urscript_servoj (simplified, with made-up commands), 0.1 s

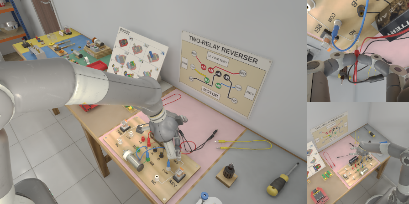R joints 43 15 42 117 -55 50 -24, 578 -131 939, 25 -31 -92, 80 60 2, 1, tips 0 -15 159, 30 124 157, 0 9 161, -30 121 159. Torso joints 650. Base. Camera 212 -388 1553, 52 54 -66, 70 -72 -3
servoj([0.7462, 0.2653, 0.7251, 2.0376, -0.9647, 0.8679, -0.4206])
rq_move(253)
set_thumb([0.000, -0.015, 0.159])
set_index([0.030, 0.124, 0.157])
set_middle([0.000, 0.009, 0.161])
set_ring([-0.030, 0.121, 0.159])
set_torso([0.650])
set_base([0.000, 0.000, 0.0000])

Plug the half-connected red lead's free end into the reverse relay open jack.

servoj([0.7269, 0.2736, 0.7116, 2.0481, -0.9978, 0.8573, -0.3804])
rq_move(255)
set_thumb([0.000, -0.003, 0.152])
set_index([0.030, 0.125, 0.156])
set_middle([0.000, -0.010, 0.149])
set_ring([-0.030, 0.122, 0.159])
set_base([0.000, 0.000, -0.0001])
